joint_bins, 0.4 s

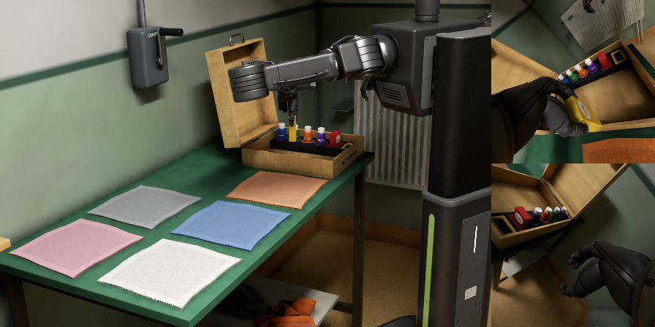R joints 94 66 -109 108 88 -37 -3, 511 -232 983, 0 0 -100, 71 70 0, 37, tips 13 14 105, 20 64 106, 5 65 106, -9 34 55, -18 33 50. L joints 64 77 -77 136 61 -52 28, 408 201 995, 0 1 -100, -80 60 1, 45, tips 13 -8 105, 20 -66 105, 5 -66 105, -9 -35 47, -18 -35 43. Torso joints 779. Base. Camera -1177 1295 1532, 82 -47 -33, -51 -86 -4

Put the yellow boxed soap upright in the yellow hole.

128 128 128 128 128 128 128 120 128 128 128 128 128 128 128 128 128 128 128 128 128 128 128 133 70 125 118 115 104 139 97 128 128 128 128 128 128 128 128 128 128 128 128 128 128 128 128 128 128 128
